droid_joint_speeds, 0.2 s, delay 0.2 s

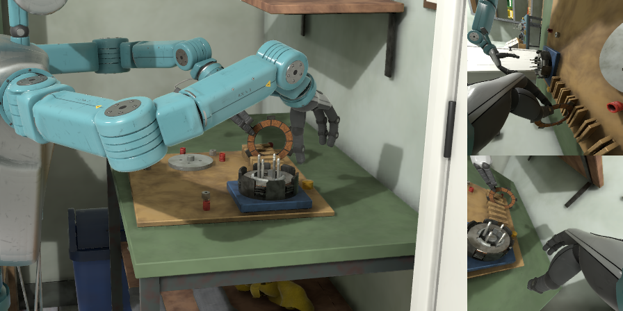R joints 116 80 -82 91 104 -62 -17, 585 -437 157, 15 7 -99, 88 44 17, 70, tips 15 4 124, 21 89 125, 4 89 125. L joints 105 14 -81 86 79 -46 -45, 627 -97 103, 63 -17 -76, 26 97 0, 0, tips 15 -41 124, 17 -54 125, 6 -44 72. Torso joints 138. Base. Camera -154 -1614 561, 42 86 -29, 90 -44 1

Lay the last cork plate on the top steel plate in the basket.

[0.00, 0.00, 0.00, 0.00, 0.00, 0.00, 0.00, 0.26, 0.000, 0.000, 0.000, 0.000, 0.000, 0.000, 0.000, 0.000, 0.000, 0.03, 0.00, 0.02, -0.01, 0.03, -0.03, 0.00, 1.00, 0.000, 0.000, 0.000, 0.000, 0.000, 0.000, 0.000, 0.000, -0.009, 0.000, 0.000, 0.000, 0.00]
